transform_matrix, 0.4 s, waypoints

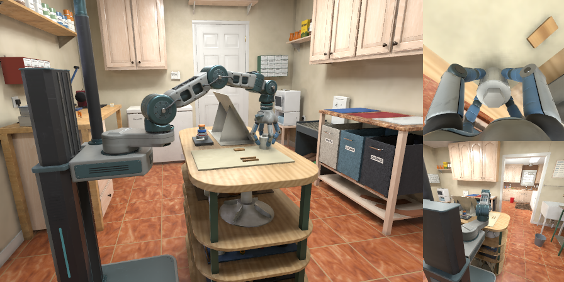R 720 89 42, 0 0 -100, 4 100 0, 52, tips 0 -35 157, 35 0 157, 0 36 157, -36 0 157. Base. Camera 216 -1033 356, 20 95 -25, 98 -21 -2
matrix: -0.999 0.039 0.000 0.720 0.039 0.999 -0.001 0.089 0.000 -0.001 -1.000 0.042; gripper: 0.052; thumb: 0.000 -0.035 0.157; index: 0.035 0.000 0.157; middle: 0.000 0.036 0.157; ring: -0.036 0.000 0.157
base: 0.000 0.000 0.000

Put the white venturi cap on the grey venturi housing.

matrix: -0.999 0.039 0.000 0.721 0.039 0.999 -0.001 0.089 0.000 -0.001 -1.000 0.056; gripper: 0.037; thumb: 0.000 -0.005 0.141; index: -0.009 0.000 0.130; middle: 0.000 -0.009 0.130; ring: 0.009 0.000 0.130
